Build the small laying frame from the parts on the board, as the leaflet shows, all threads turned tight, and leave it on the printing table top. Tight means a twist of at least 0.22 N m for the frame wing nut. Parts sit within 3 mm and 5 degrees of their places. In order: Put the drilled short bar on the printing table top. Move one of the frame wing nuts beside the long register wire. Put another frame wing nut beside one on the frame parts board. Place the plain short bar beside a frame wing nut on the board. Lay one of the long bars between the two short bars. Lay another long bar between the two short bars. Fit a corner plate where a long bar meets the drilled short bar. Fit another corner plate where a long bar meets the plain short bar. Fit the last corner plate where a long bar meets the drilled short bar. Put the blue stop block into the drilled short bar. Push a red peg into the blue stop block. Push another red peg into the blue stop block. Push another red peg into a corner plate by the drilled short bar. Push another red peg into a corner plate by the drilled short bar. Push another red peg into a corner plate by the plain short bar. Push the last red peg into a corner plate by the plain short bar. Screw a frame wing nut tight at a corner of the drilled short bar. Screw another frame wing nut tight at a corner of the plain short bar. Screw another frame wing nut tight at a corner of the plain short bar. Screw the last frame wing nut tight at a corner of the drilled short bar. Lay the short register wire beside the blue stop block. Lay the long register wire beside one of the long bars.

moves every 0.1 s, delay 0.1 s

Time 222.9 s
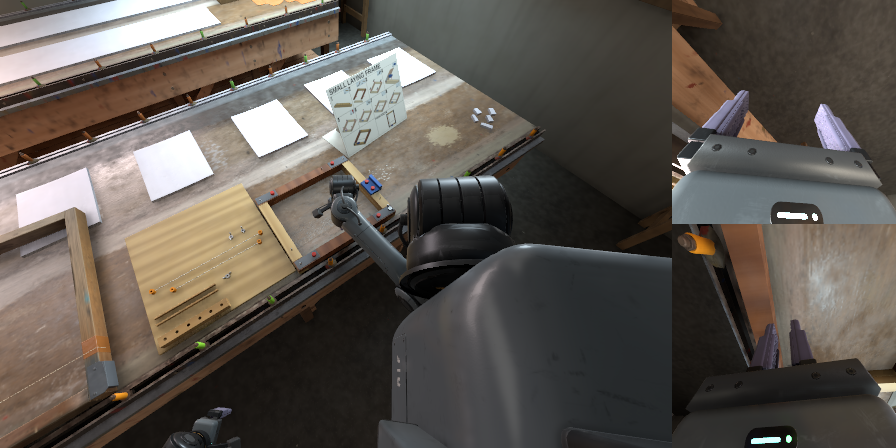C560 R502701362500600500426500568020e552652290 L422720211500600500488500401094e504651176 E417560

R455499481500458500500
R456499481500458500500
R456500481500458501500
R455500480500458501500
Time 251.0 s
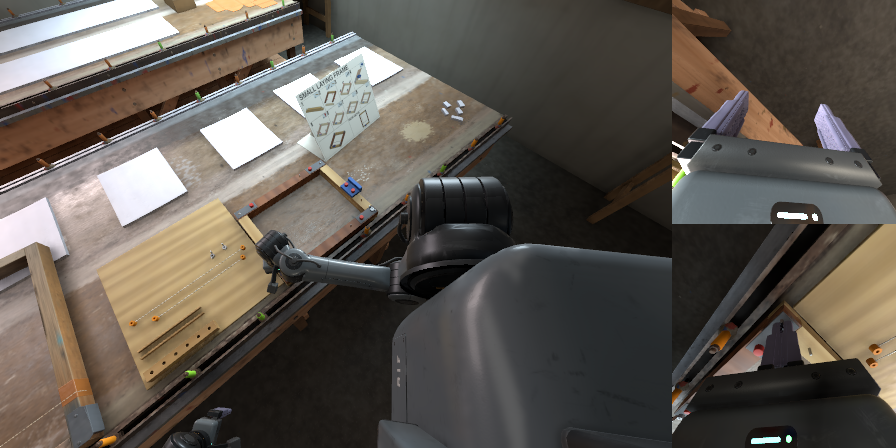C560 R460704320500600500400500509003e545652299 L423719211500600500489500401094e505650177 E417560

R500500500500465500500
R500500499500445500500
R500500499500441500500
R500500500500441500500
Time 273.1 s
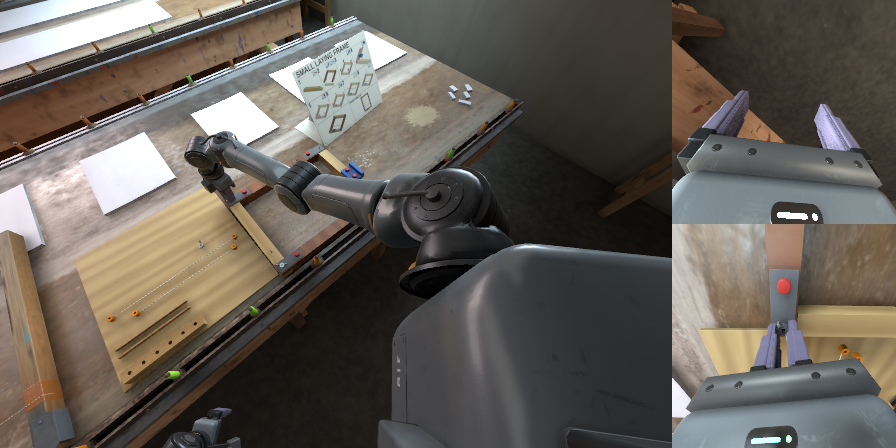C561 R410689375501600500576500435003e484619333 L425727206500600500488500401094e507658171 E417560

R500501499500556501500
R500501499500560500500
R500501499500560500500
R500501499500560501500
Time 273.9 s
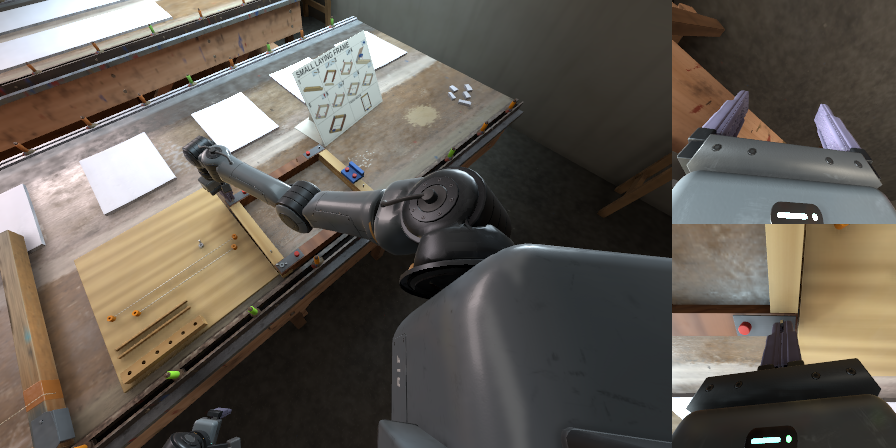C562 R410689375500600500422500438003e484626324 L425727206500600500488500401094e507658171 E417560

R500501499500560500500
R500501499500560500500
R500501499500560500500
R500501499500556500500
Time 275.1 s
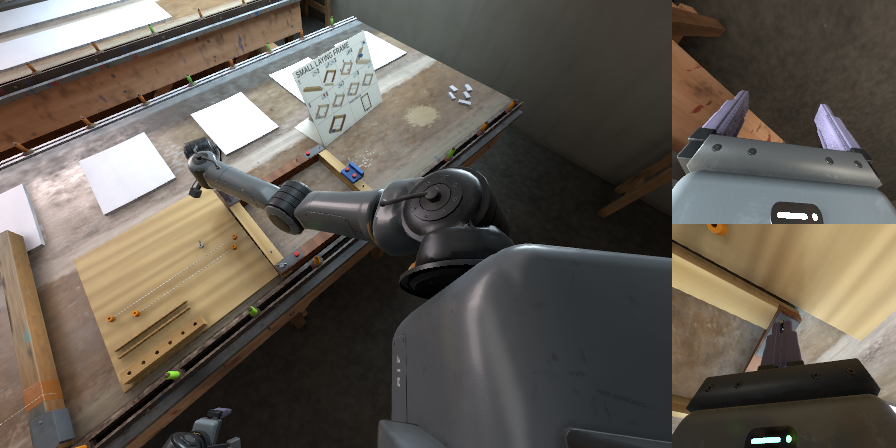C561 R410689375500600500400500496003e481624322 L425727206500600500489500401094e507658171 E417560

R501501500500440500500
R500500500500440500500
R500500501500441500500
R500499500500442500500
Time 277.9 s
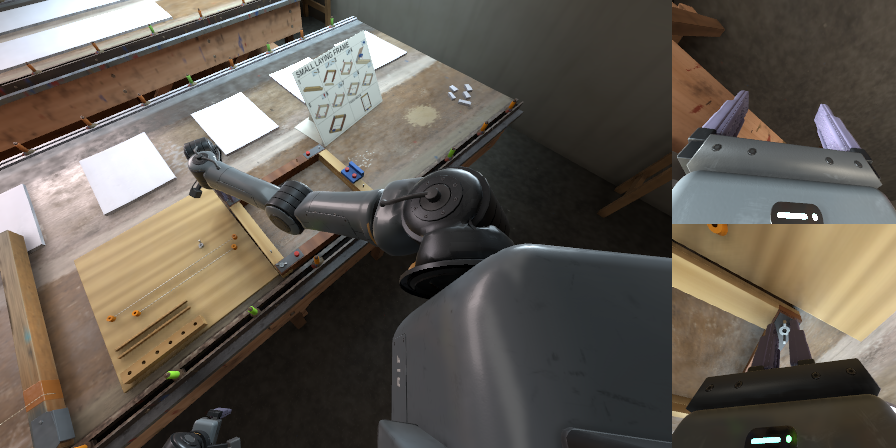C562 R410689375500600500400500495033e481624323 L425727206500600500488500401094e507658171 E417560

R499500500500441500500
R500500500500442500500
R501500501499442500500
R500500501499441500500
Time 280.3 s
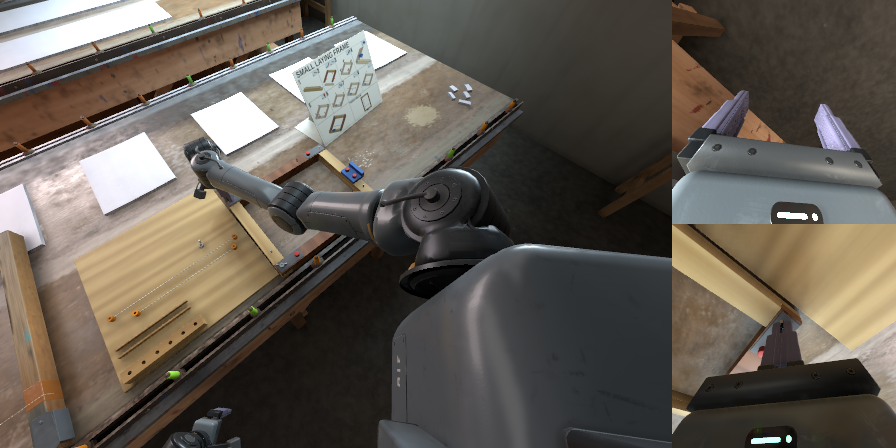C561 R410689375500600500403500523003e480622322 L425727206500600500489500401094e507658171 E417560

R500501499500510500500
R500501499500466500500
R501501499500445500500
R501500500500441500500
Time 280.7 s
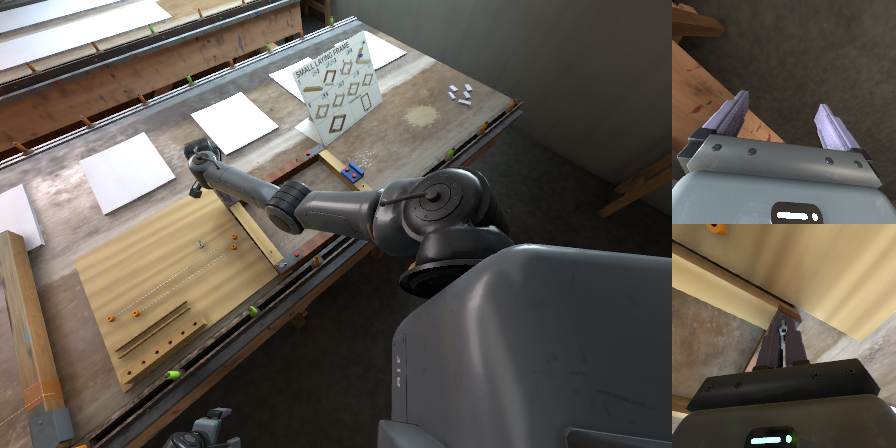C561 R410689375500600500400500495025e481624322 L425727206500600500489500401094e507658171 E417560

R500500500500441500500
R500500501499442500500
R500500501499442500500
R499499500500442501500
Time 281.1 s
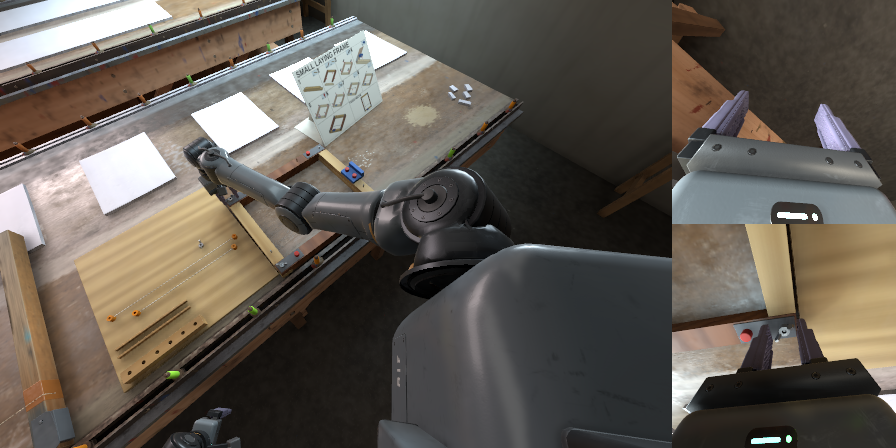C562 R410689375501600500442500418036e485626325 L425727206500600500488500401094e507658171 E417560

R500500499500442501500
R500501500500442500500
R500500500500442500500
R499499500499441500464
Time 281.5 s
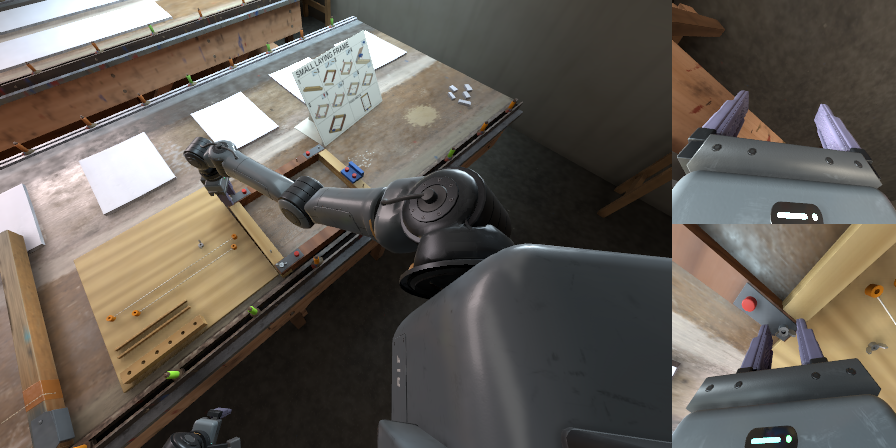C562 R410689375500600500538500408036e486624329 L425727206500600500488500401094e507658171 E417560

R500500500499442500500
R500500500500446500500
R500500500500466500500
hold
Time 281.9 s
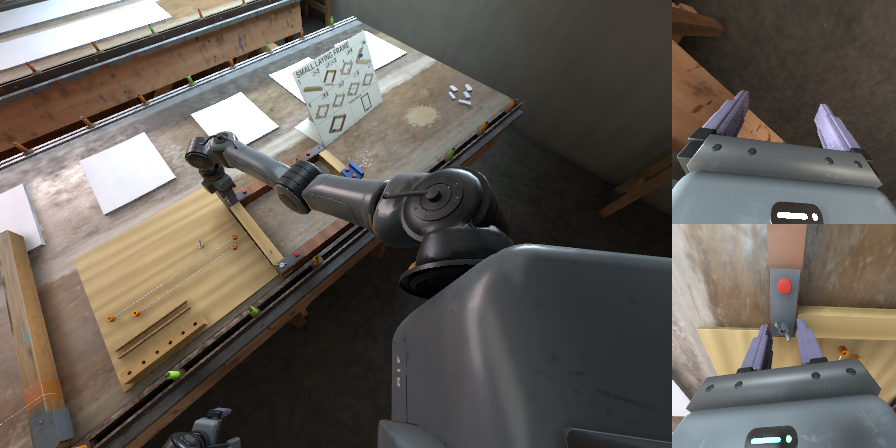C561 R410689375500600500586500449019e484618334 L425727206500600500488500401094e507658171 E417560

hold
hold
hold
R501500499500500500500
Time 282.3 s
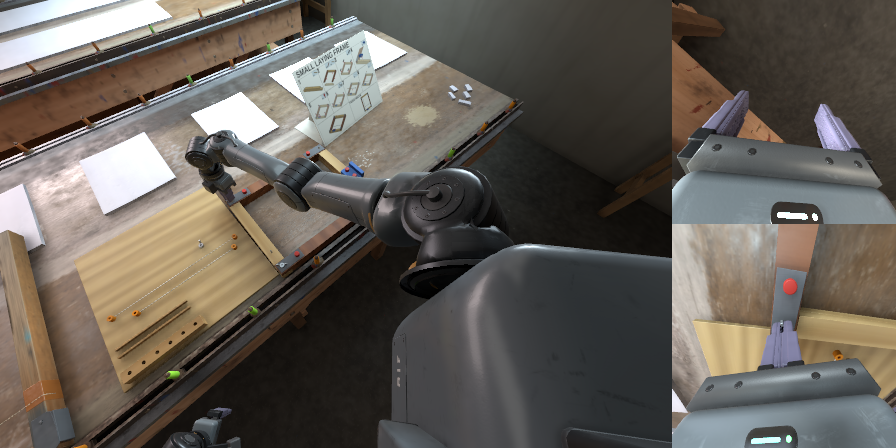C562 R410689375500600500586500448003e484618334 L425727206500600500488500401094e507658171 E417560

hold
hold
R500500500
hold
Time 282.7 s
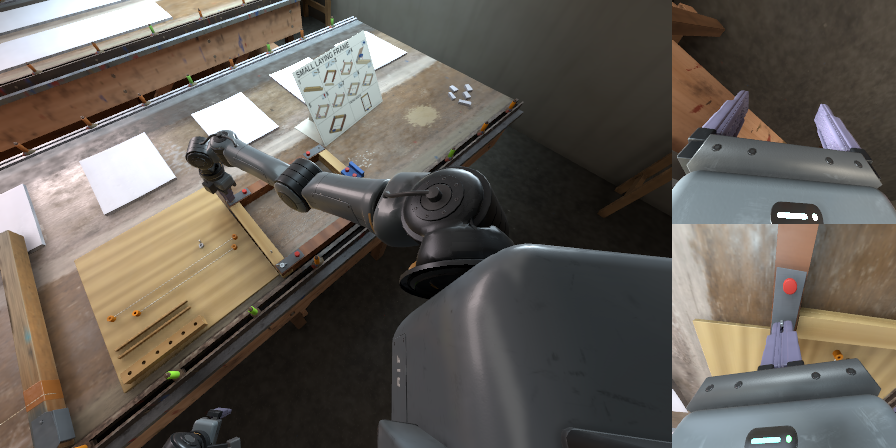C561 R410689375500600500586500449003e484618334 L425727206500600500488500401094e507658171 E417560

hold
R500500500500525500500
R500500500500550500500
R500500500500558500500
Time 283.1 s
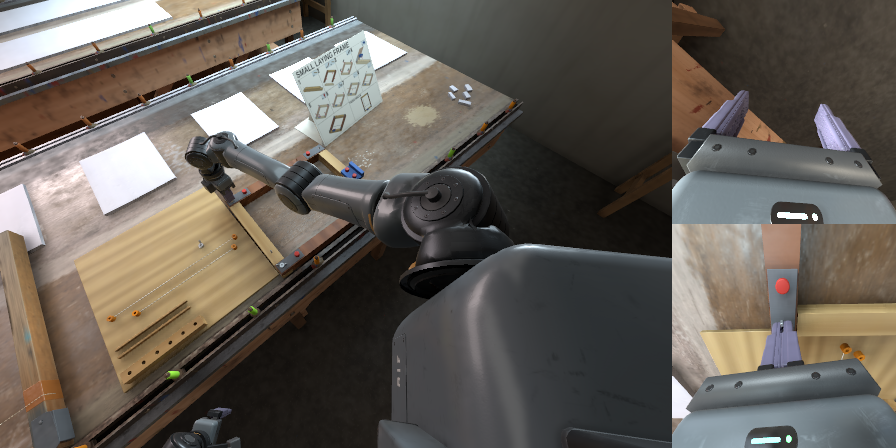C561 R410689375500600500561500421003e485621332 L425727206500600500488500401094e507658171 E417560

R500500500500559500500
R500500500500559500500
R500500500500559500500
R500500500500559500500
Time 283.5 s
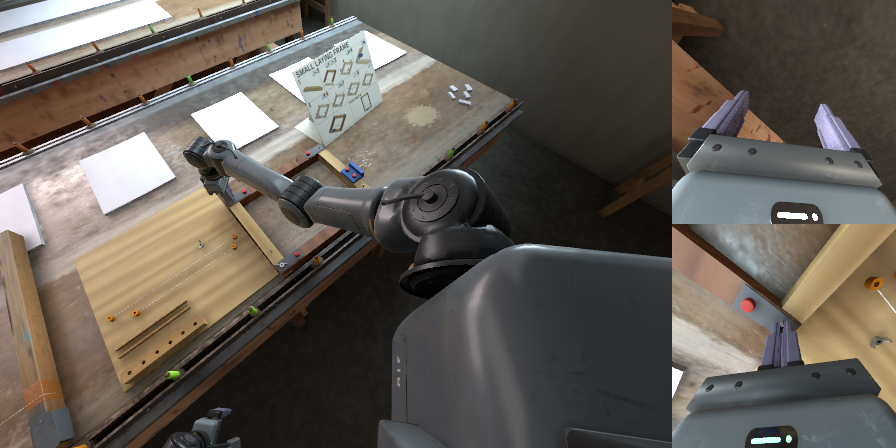C562 R410689375500600500477500403003e485626327 L425727206500600500489500401094e507658171 E417560

R500500500500559500500
R500500500500559500500
R500500500500559500500
R500500499500559500500
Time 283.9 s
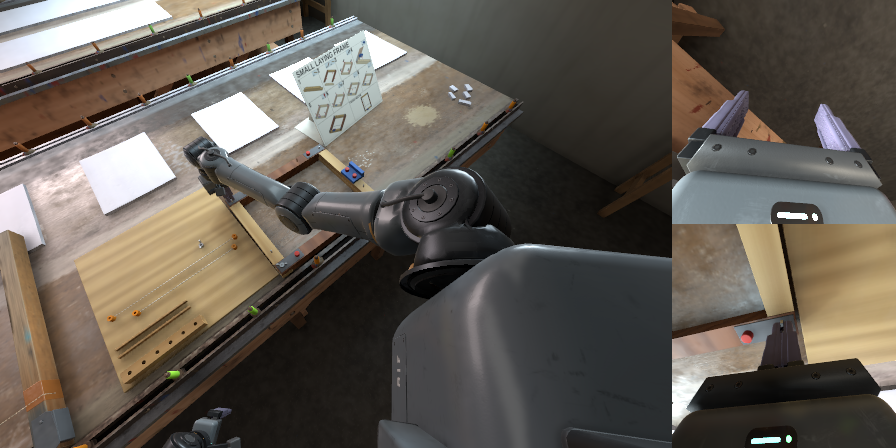C562 R410689375500600500409500458003e483626324 L425727206500600500488500401094e507658171 E417560

R500500500500558500500
R500500500500558500500
R500500500500551500533
R500500500500509500500
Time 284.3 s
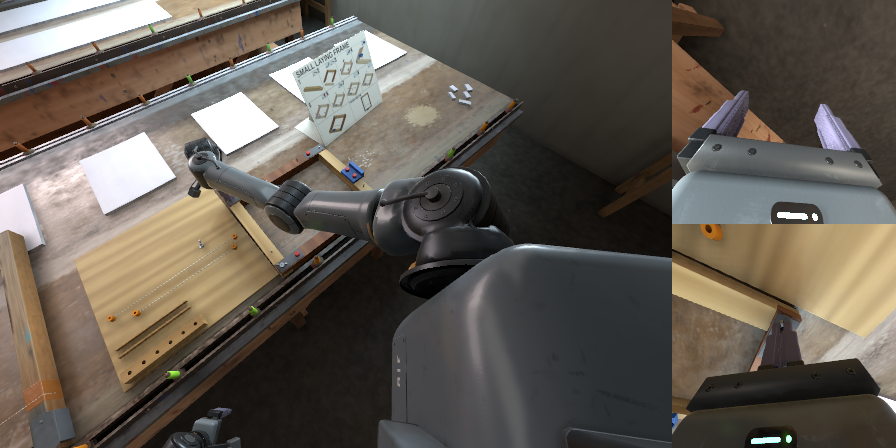C562 R410689375500600500408500540003e478621322 L425727206500600500488500401094e507658171 E417560

R500500500500465500500
R500500500500445500500
R501501500500441500500
R500500500500441501500
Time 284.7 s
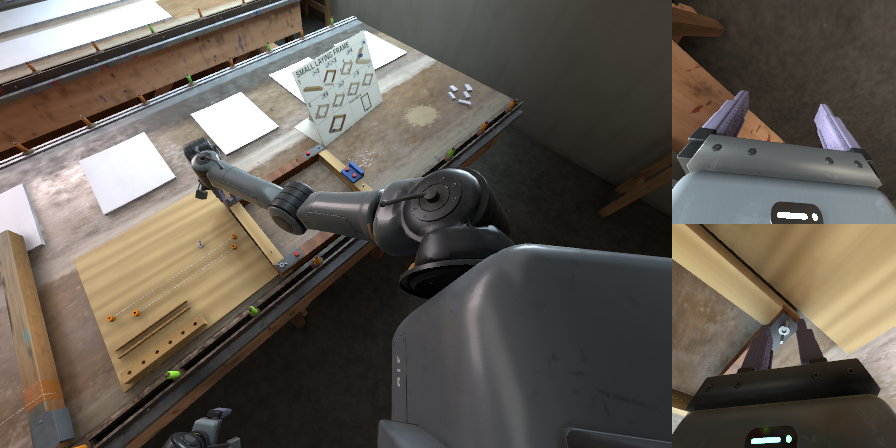C562 R410689375501600500404501472036e482625323 L425727206500600500489500401094e507658171 E417560

R500500500499441500500
R500500500500442500500
R500499501500442501500
R500500500499442500500
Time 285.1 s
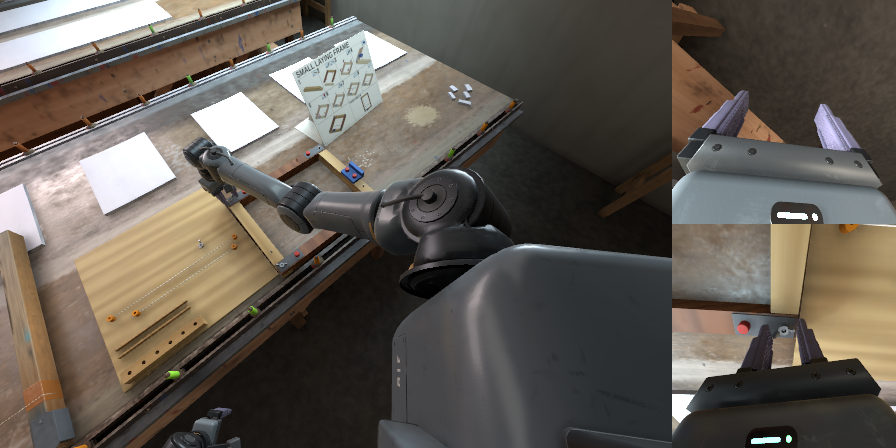C562 R410689375500600500462500407036e486627326 L425727206500600500488500401094e507658171 E417560

R500501500499442500500
R499500500500442500500
R500500500500442500464
R500500500500441500500
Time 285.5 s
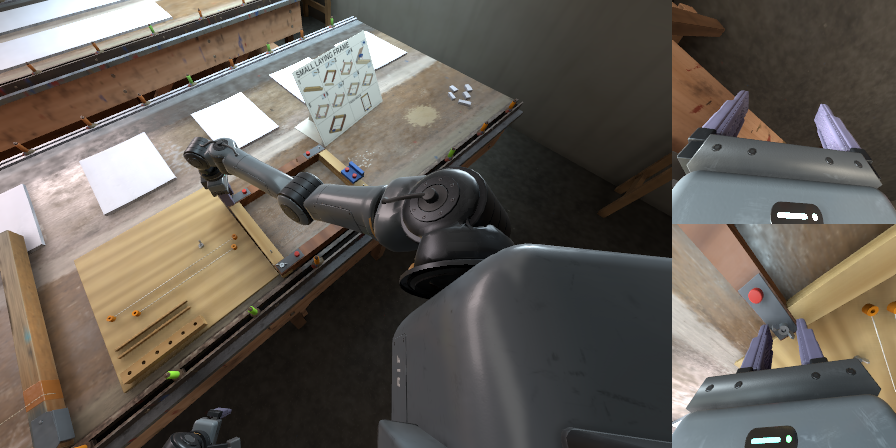C561 R410690375500600500558500419036e485622331 L425727206500600500488500401094e507658171 E417560

R500499500499449500500
R500499500499492500500
R500500500500536500500
R500501499500556500500
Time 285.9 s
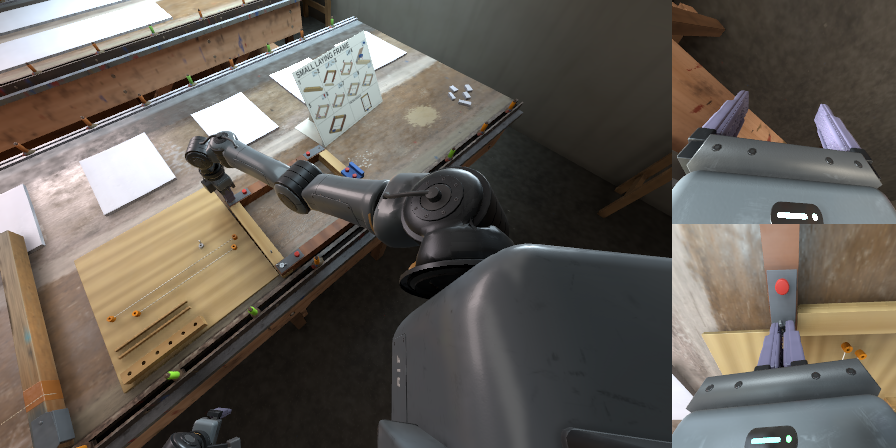C561 R410689375500600500562500422003e485621332 L425727206500600500488500401094e507658171 E417560

R500501499500560500500
R500501499500560500500
R500501499500560500500
R500501499500560500500
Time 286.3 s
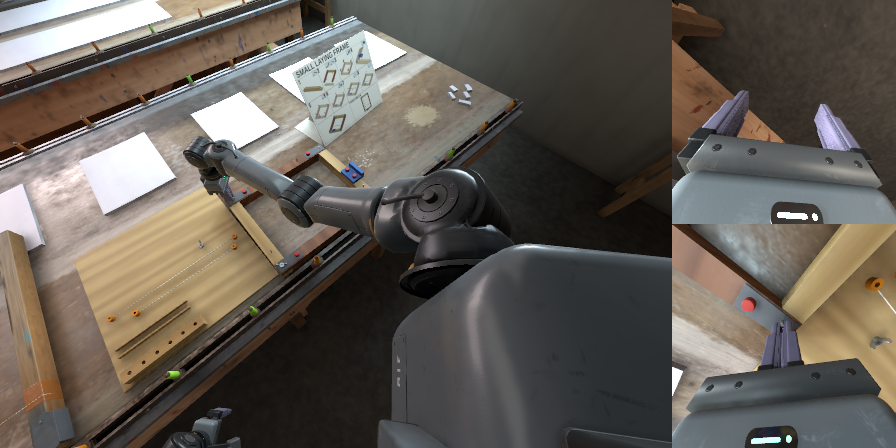C561 R410689375500600500477500403003e485626327 L425727206500600500489500401094e507658171 E417560

R500501499500560500500
R500501499500560500500
R500501499500560500500
R500501499500560501500
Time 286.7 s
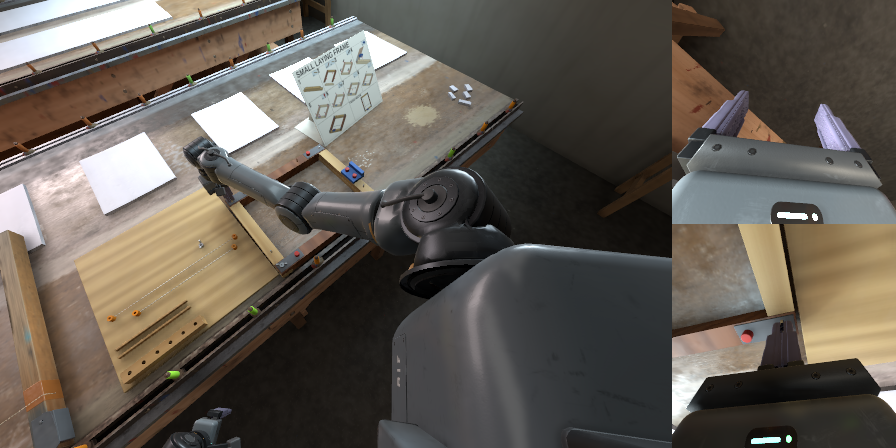C562 R410689375501600500410501457003e483626324 L425727206500600500488500401094e507658171 E417560

R500501499500560501500
R500501499500560500500
R500501499500552500533
R500501499500510500500
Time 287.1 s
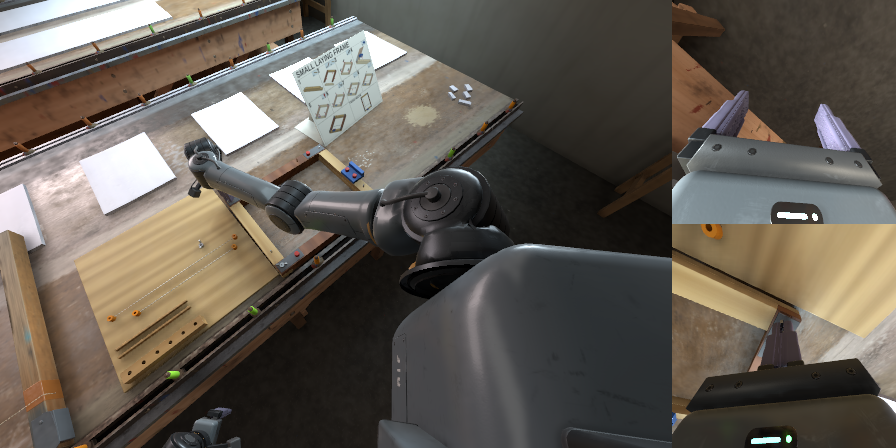C562 R410689375500600500408500539003e479621322 L425727206500600500488500401094e507658171 E417560

R500501499500466500500
R501501500500446500500
R501500500500442500500
R500500500500442500500
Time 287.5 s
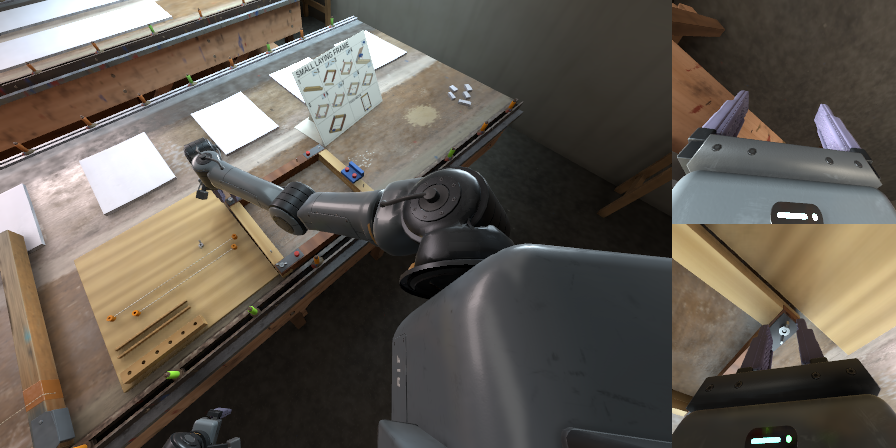C562 R410689375500600500404500472036e483626323 L425727206500600500489500401094e507658171 E417560

R500500500499442500500
R500500500499442500500
R500500501500442501500
R500500500500442501500
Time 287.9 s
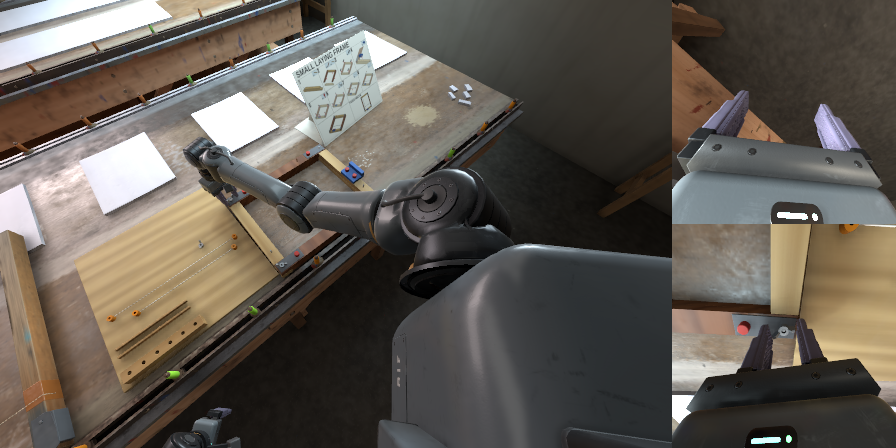C562 R410689375500600500462500408036e485627326 L425727206500600500488500401094e507658171 E417560

R500500500500442500500
R500500500499441500500
R499499500499441500464
R499499500500442500500
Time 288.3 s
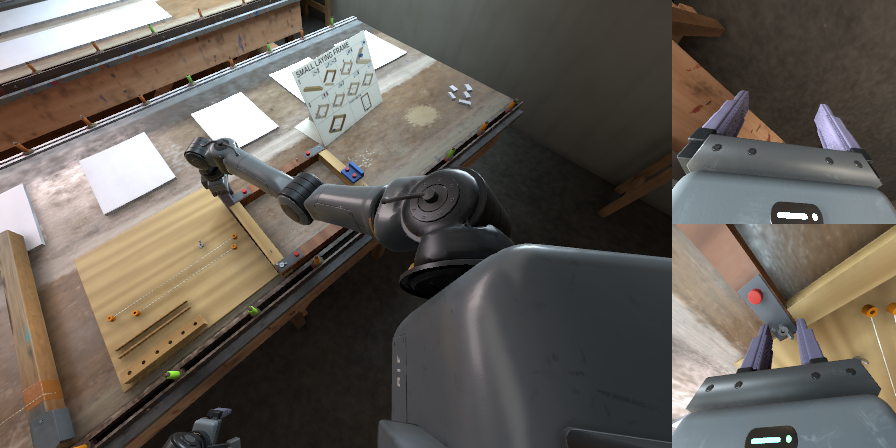C562 R410689375500600500549500413036e485622331 L425727206500600500488500401094e507658171 E417560

R500500500500446500500
R501501500500467500500
R501500500500489500500
hold
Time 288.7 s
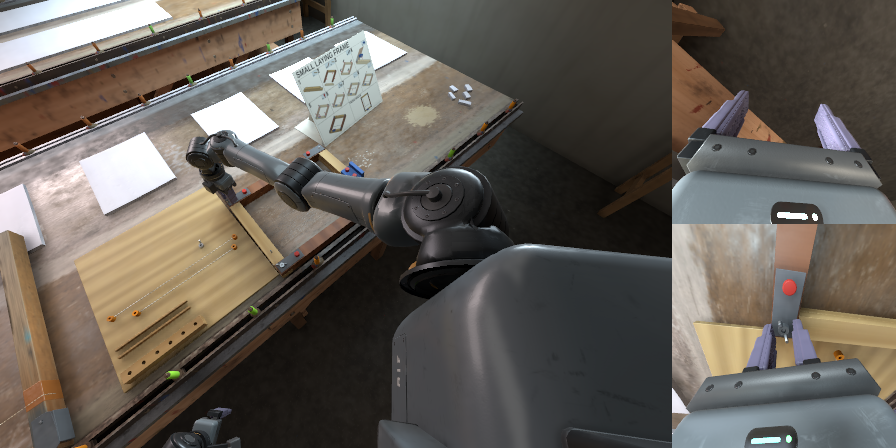C561 R410689375500600500586500449012e484618334 L425727206500600500488500401094e507658171 E417560

hold
hold
hold
R500500500500525500500
R500500500500549500506
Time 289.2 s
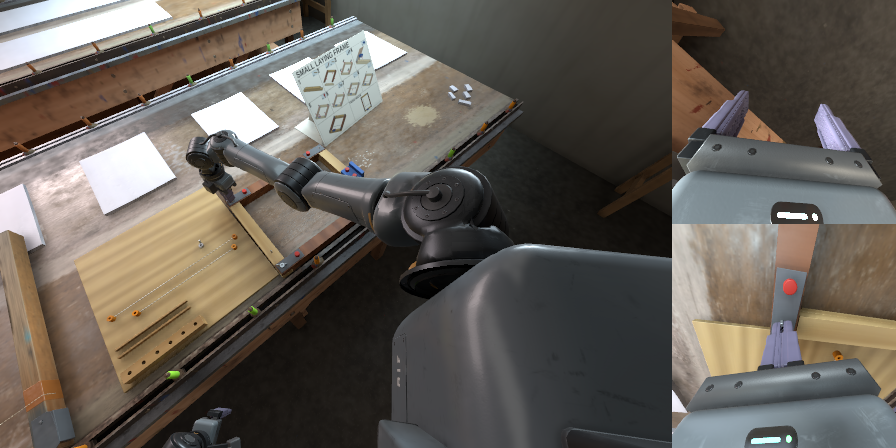C561 R410689375500600500583500444003e485619333 L425727206500600500489500401094e507658171 E417560

R500500500500556500500
R500500500500557500500
R500500500500558500500
R500500500500557500500
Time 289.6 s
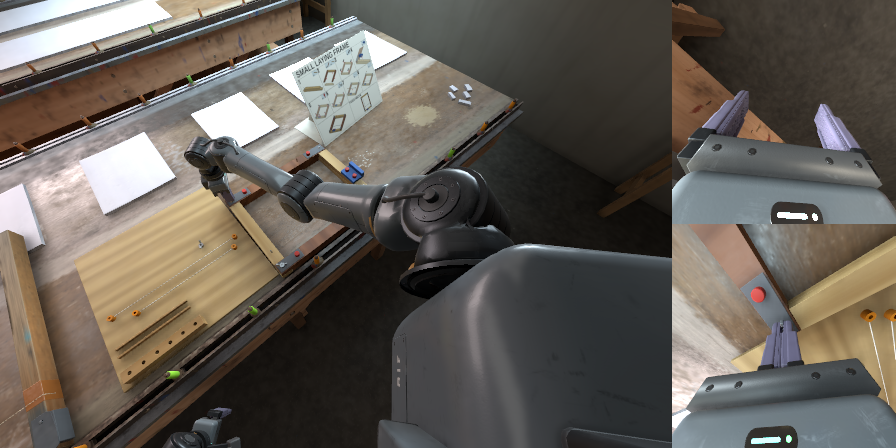C562 R410689375500600500512500401003e486625328 L425727206500600500488500401094e507658171 E417560

R500500500500557500500
R500500500500557500500
R500500500500558500500
R500500500500558500500
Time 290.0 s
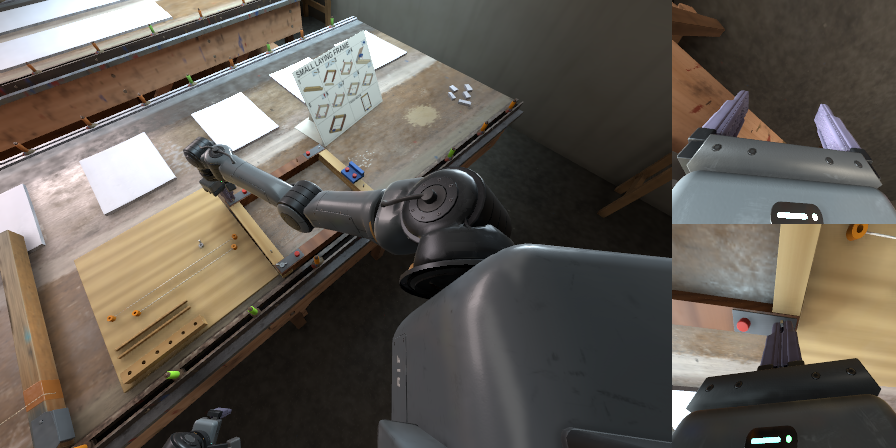C562 R410689375500600500432500427003e484627324 L425727206500600500489500401094e507658171 E417560

R500500500500557500500
R500500500500557500500
R500500500500557500500
R500500500500557500500
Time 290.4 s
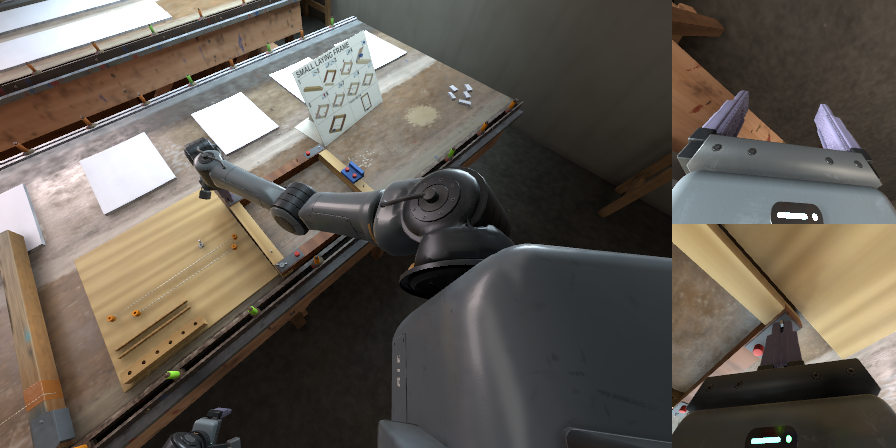C562 R410689375500600500402500517003e480623322 L425727206500600500488500401094e507658171 E417560

R500500500500556500500
R500500500500557500500
R500500500500557500500
R500500500500554500500
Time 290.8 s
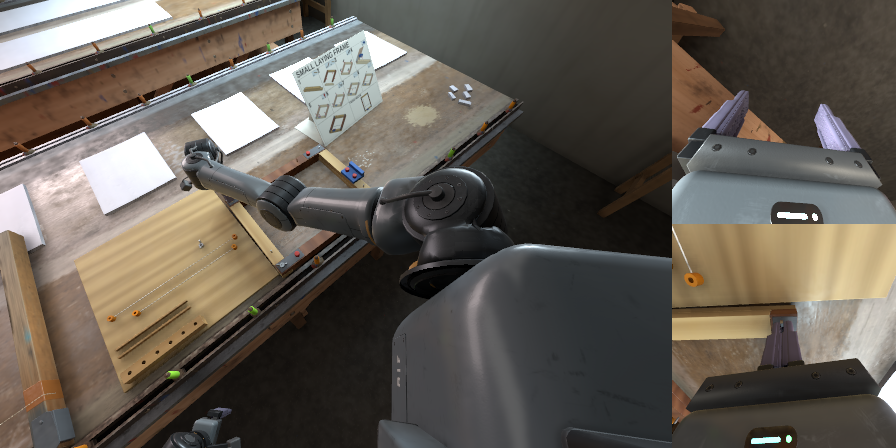C562 R410689375500600500440500580003e474614322 L425727206500600500488500401094e507658171 E417560

R501500500500534500506
R501500500500512500506
hold
R501500500500502500500
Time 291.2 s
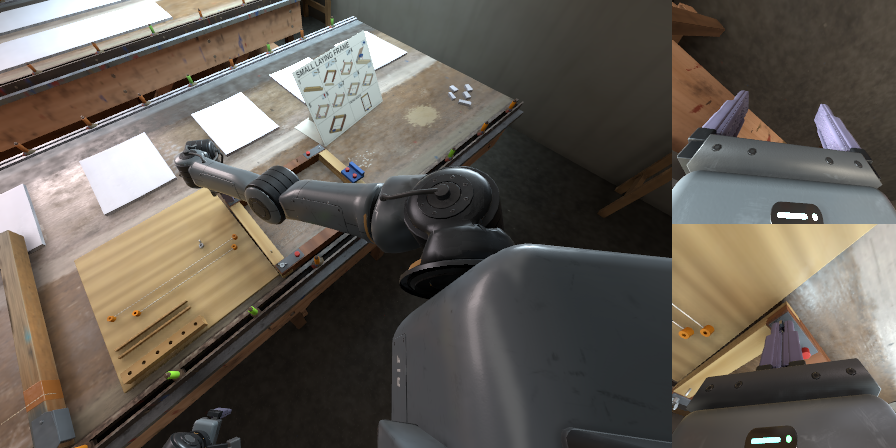C561 R410689375500600500476500597005e473611322 L425727206500600500489500401094e507658171 E417560

hold
hold
hold
R501500499500501500515
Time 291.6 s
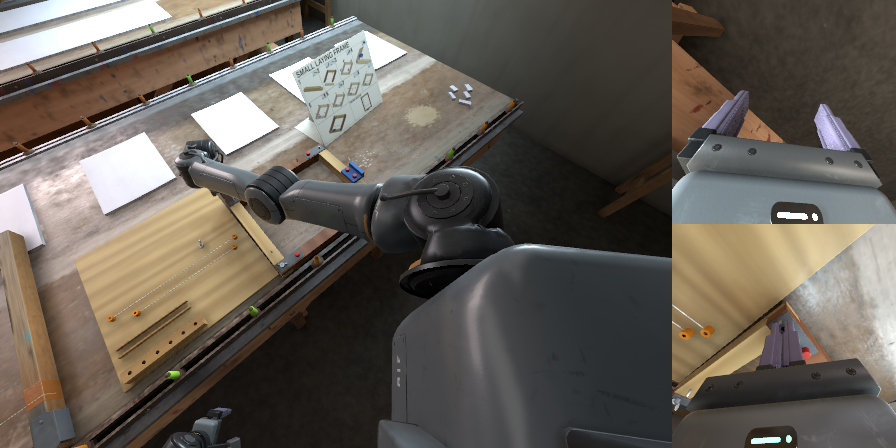C562 R410689375500600500476500597005e473612322 L425727206500600500488500401094e507658171 E417560

hold
hold
R499500500
hold
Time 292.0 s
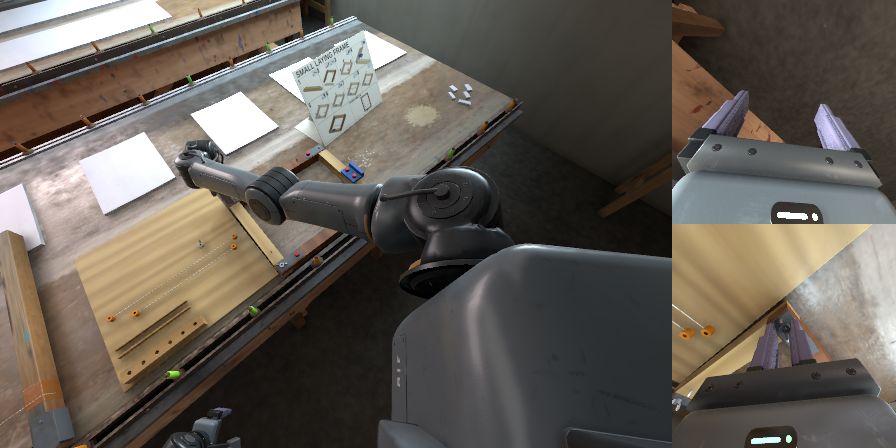C562 R410690375500600500477500597020e473612322 L425727206500600500488500401094e507658171 E417560

hold
hold
R499492499500493500500
R498485496500485500500
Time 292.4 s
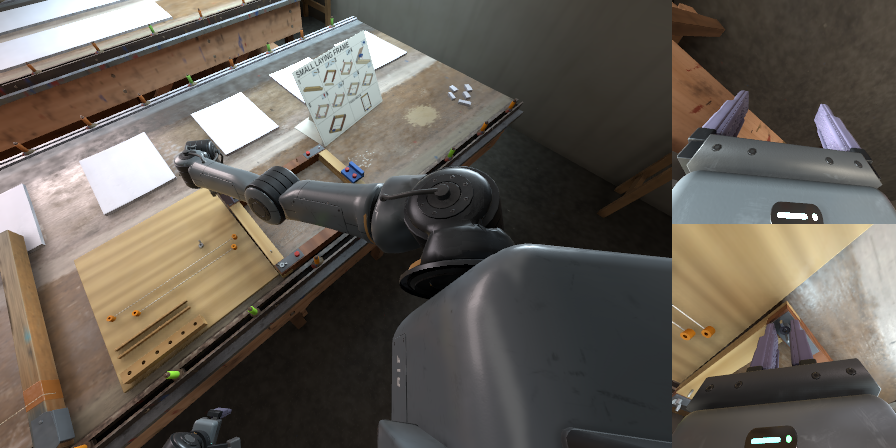C562 R410688375500600500473500596020e473612322 L425727206500600500488500401094e507658171 E417560

R496489492500473500500
R495496488500463500500
R494499487500458500500
R494500487500457500500
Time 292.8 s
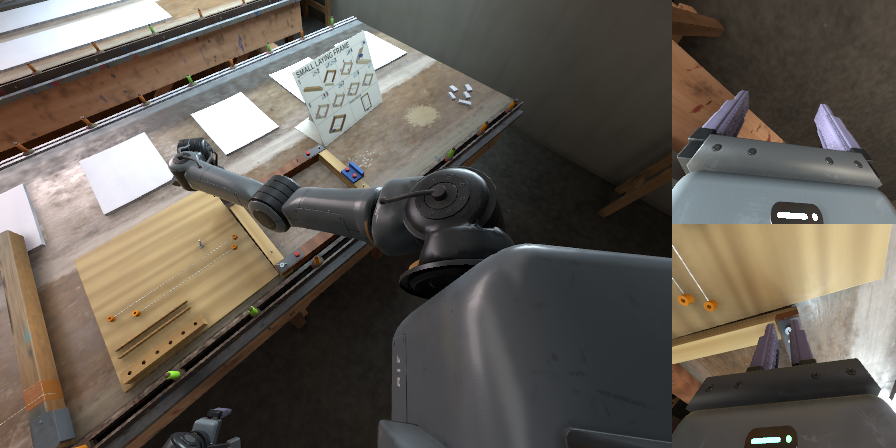C561 R408685370500600500429500571020e474617319 L425727206500600500488500401094e507658171 E417560

R494500488500457500500
R494500488500457500500
R494500488500457500500
R494501487500456500500
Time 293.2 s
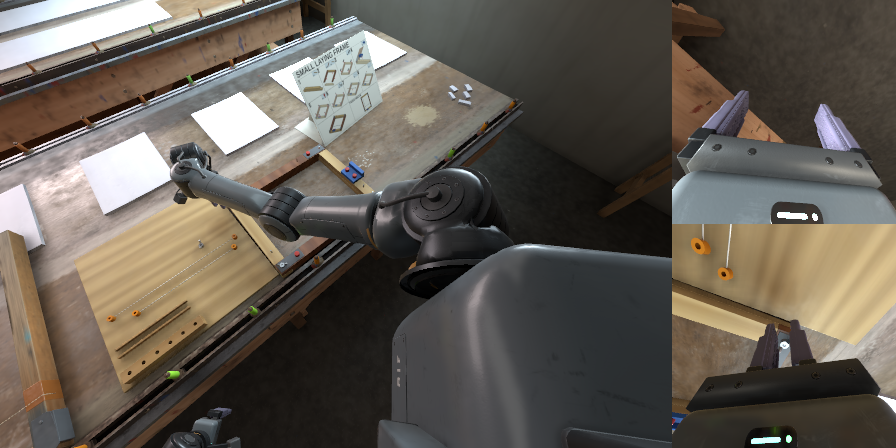C562 R405685365500600500401500512020e478624317 L425727206500600500488500401094e507658171 E417560

R494501487500456500500
R494500488500457500500
R494500488499458500500
R494500488499458500500
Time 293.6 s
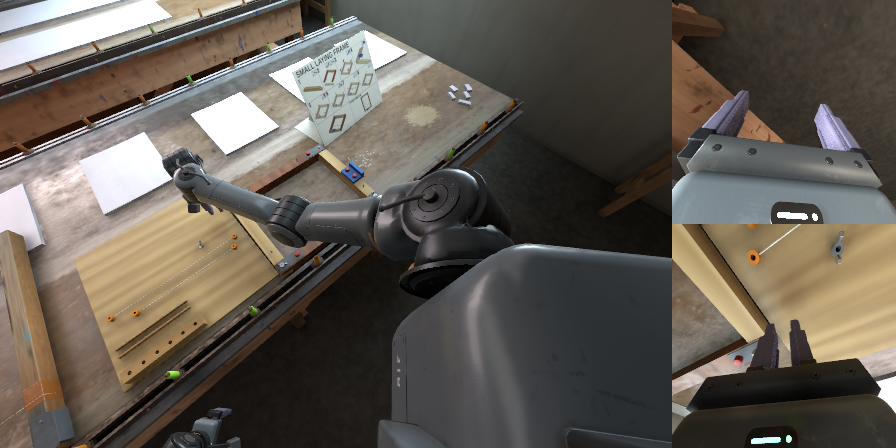C562 R402685359500600500420500441020e480628316 L425727206500600500489500401094e507658171 E417560

R494500488500457500500
R494500487500457500500
R494500487500457500500
R493500488499457500500
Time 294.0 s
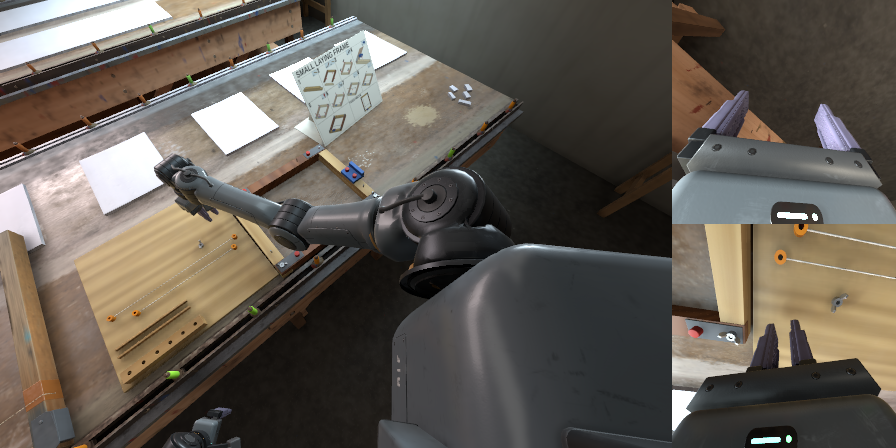C562 R400685354500600500466501406020e481629315 L425727206500600500488500401094e507658171 E417560

R494500488499457500500
R494499488500457501500
R494500487500457501500
R494500487500457500500
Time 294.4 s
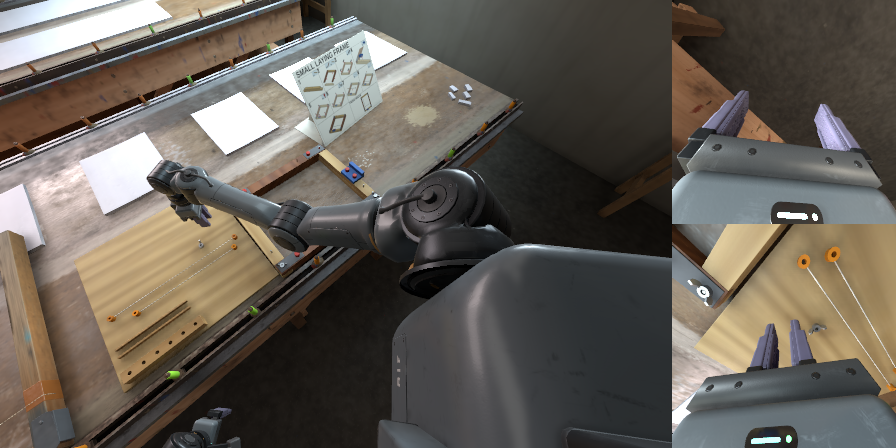C561 R397685348500600500532500405020e481629314 L425727206500600500488500401094e507658171 E417560

R493500488500457500500
R493500488499457500500
R494500488499458500500
R494499488500458500500
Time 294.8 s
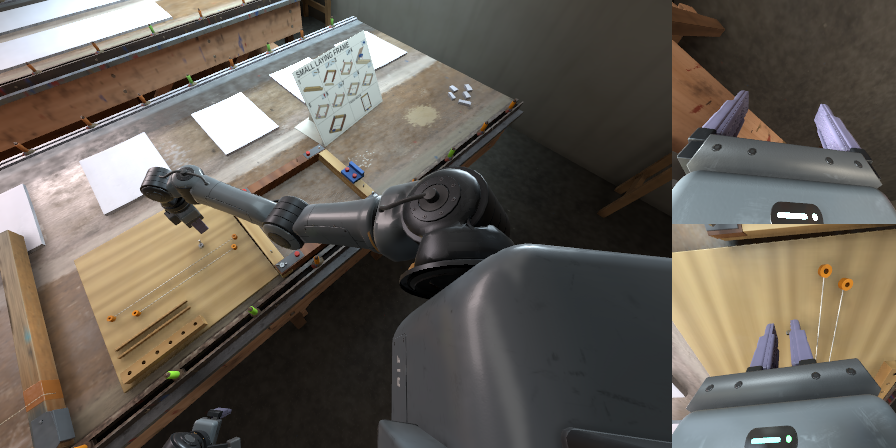C562 R394685343500600500583500445020e478625315 L425727206500600500488500401094e507658171 E417560

R494500487500457500500
R494500487500457500500
R494502488500458500500
R494504489500461500500
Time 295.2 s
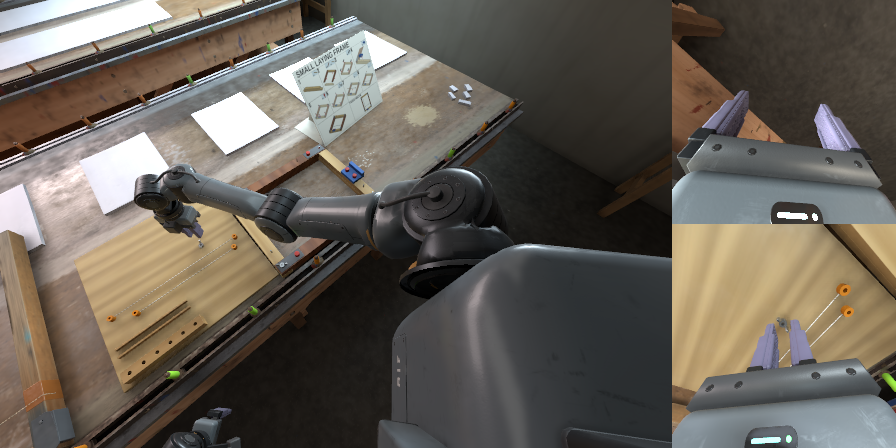C562 R391685337500600500600500508020e474619316 L425727206500600500488500401094e507658171 E417560

R496510492499472500500
R498514495499484500500
R500510498500493500500
R500503500
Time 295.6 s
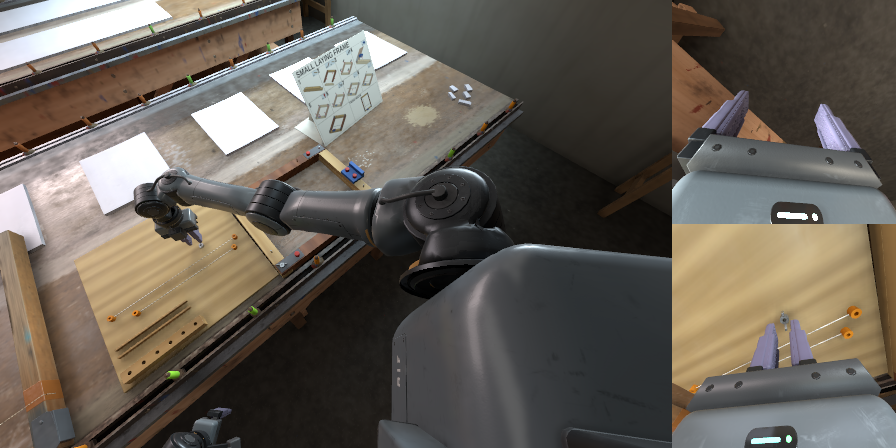C561 R390690334500600500593500537020e472615317 L425727206500600500488500401094e507658171 E417560

hold
hold
R500509500500501500500
R500518500500502500500
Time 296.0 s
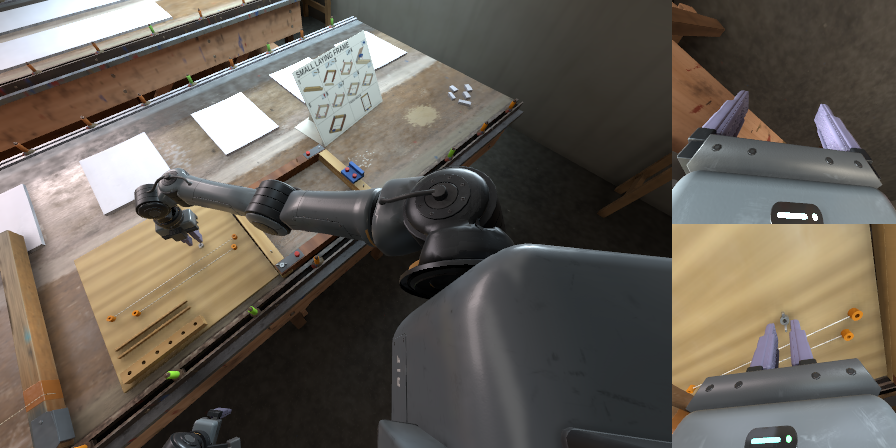C561 R390692335500600500593500536020e472615317 L425727206500600500489500401094e507658171 E417560

R500518499
R500513500500500500480
R500507500
hold
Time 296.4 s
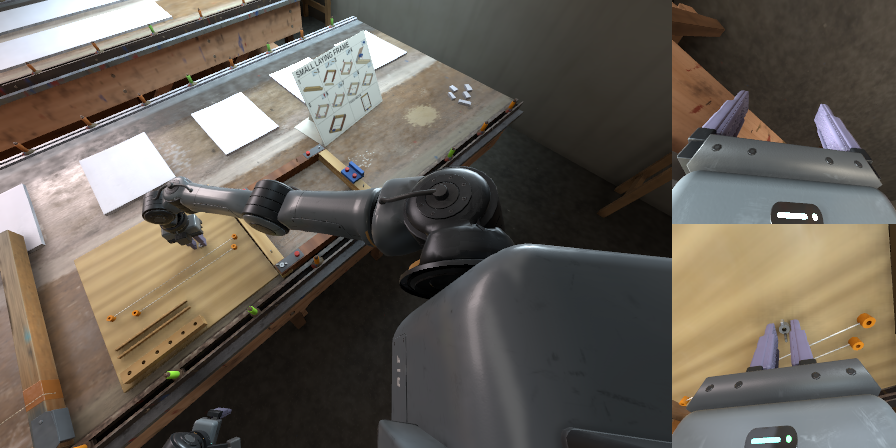C562 R391697335501600500593500536020e471614316 L425727206500600500488500401094e507658171 E417560

hold
hold
hold
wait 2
R502488502500501500500
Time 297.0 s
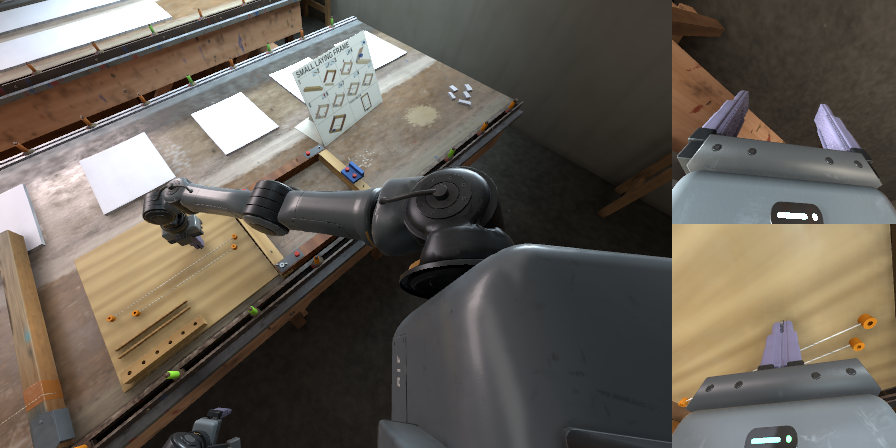C562 R390697334500600500593500536003e471614316 L425727206500600500488500401094e507658171 E417560

R505475506500503500500
R515468518500508500500
R527468531499513500500e518519511
R537477541499517500500e520521509
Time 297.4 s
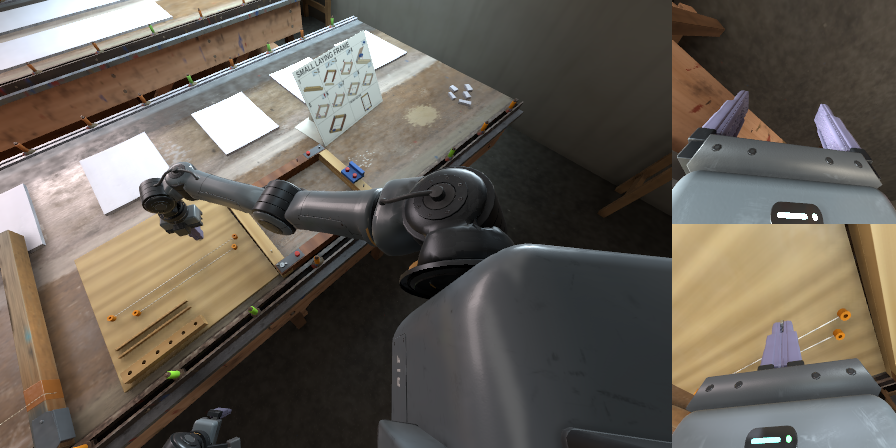C562 R399683344499600500598501521003e477621320 L425727206500600500488500401094e507658171 E417560

R541487546500519499500e519519507
R542494548500520499500
R543498548500521499500
R543500548500521499500
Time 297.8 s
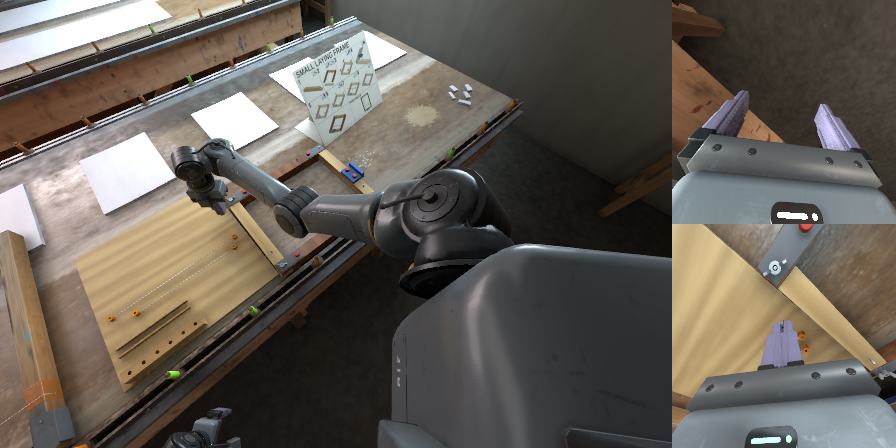C562 R415681362499600499600501495003e485628323 L425727206500600500489500401094e507658171 E417560

R542501547500520499500
R541501547501520499500
R542500547501520500500
R542500547500520500500
